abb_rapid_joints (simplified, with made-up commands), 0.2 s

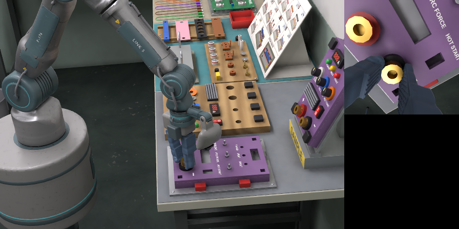R joints 43 25 114 -4 37 116, 390 -353 858, 3 -8 -100, 41 -91 9, 25. Torso joints 87. Base. Camera 2 -1546 1827, 24 81 -54, 94 -33 -7
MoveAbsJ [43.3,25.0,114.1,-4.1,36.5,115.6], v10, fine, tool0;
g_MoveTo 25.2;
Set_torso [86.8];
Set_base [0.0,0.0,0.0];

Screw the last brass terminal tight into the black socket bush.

MoveAbsJ [42.5,25.2,113.6,-7.4,38.5,148.4], v80, fine, tool0;
g_MoveTo 14.3;
